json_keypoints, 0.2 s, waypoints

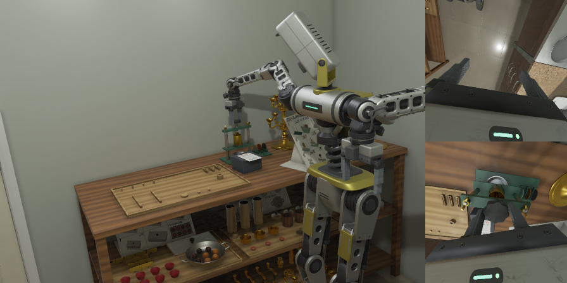R 66 -735 226, 0 0 -100, -93 -36 0, 53. L 286 442 299, 0 0 -100, 0 100 0, 110. Base. Camera 1091 1279 774, -38 -88 -28, -90 42 -9
{"right": {"points": [66.0, -734.9, 345.7, 100.1, -721.3, 225.9, 32.5, -747.7, 225.6]}, "left": {"points": [286.2, 442.3, 418.7, 286.3, 507.4, 298.7, 286.2, 377.4, 298.6]}, "base": [0.0, 0.0, 0.000]}

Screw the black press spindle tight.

{"right": {"points": [66.1, -734.4, 346.0, 96.3, -736.6, 226.1, 36.9, -731.8, 225.9]}, "left": {"points": [286.1, 442.4, 418.7, 286.2, 507.5, 298.8, 286.1, 377.5, 298.7]}, "base": [0.2, 0.0, 0.000]}
